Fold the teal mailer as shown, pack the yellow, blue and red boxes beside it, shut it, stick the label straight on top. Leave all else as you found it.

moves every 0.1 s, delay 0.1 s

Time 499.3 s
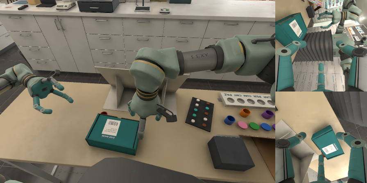C546 R510605311498600501405498469092t500446647i546527647m454527647e581536305 L423598332586513451528408526091t500554647i546473646m454473647e373575291

R556488475 L486491489
R553489476 L494495493
R537493483
hold
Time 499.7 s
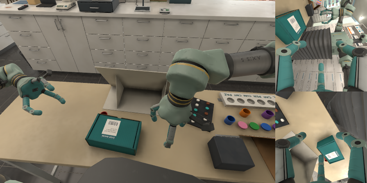C546 R528602304498600501405498469092t500446647i546527647m454527646e599534296 L419596329586513451528408526091t500554647i546473646m454473647e371573289

hold
R500499499
hold
hold
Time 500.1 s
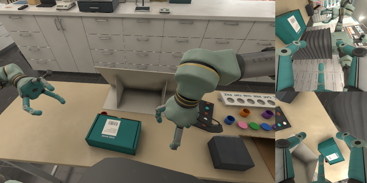C546 R529602303498600500405499469092t500446647i546527647m454527646e600534295 L419597329586513451528408526091t500554647i546473646m454473647e371573289

hold
R501499498
L502498498
hold
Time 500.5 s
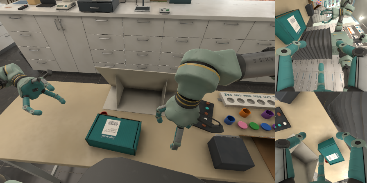C546 R529602303498600500405499469092t500446647i546527647m454527646e599534296 L419596329586513451528408526091t500554647i546473646m454473647e371573289

hold
hold
hold
hold
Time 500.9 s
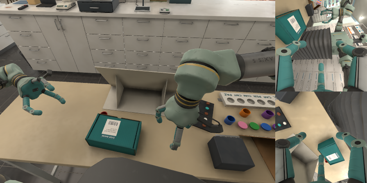C546 R529602303499600500405499469092t500446647i546527647m454527646e600534296 L419596329586513451528408526091t500554647i546473646m454473647e371573289

hold
hold
hold
hold
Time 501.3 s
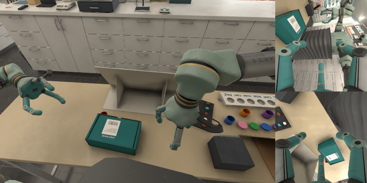C546 R529602303498600500405499469092t500446647i546527647m454527646e599534296 L419596329586513451528408526091t500554647i546473646m454473647e371573289

hold
hold
hold
hold
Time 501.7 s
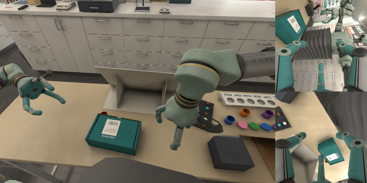C546 R529602303498600500405499469092t500446647i546527647m454527646e599534296 L419596329586513451528408526091t500554647i546473646m454473647e371573289

done
